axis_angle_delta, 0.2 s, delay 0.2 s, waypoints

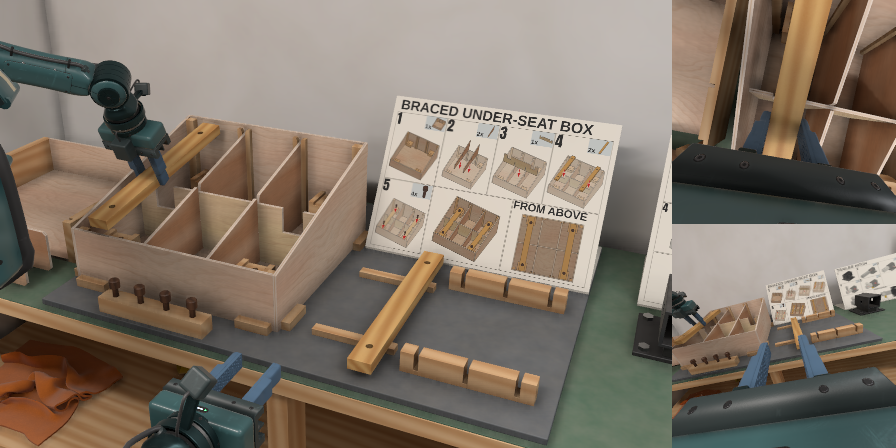R 385 -28 181, 58 82 0, 82 -58 0, 40. L 265 606 171, 23 33 -92, 82 -58 0, 37. Base. Camera 331 -756 723, 18 88 -44, 98 -20 1

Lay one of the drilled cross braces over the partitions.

right position: -0.1 0.0 0.0; rotation: -0.09 -0.93 0.36 0.5
left position: 0.2 0.5 -0.3; rotation: -0.51 -0.45 0.73 0.1; gripper: 0.0
base: 0.0 0.0 0.0
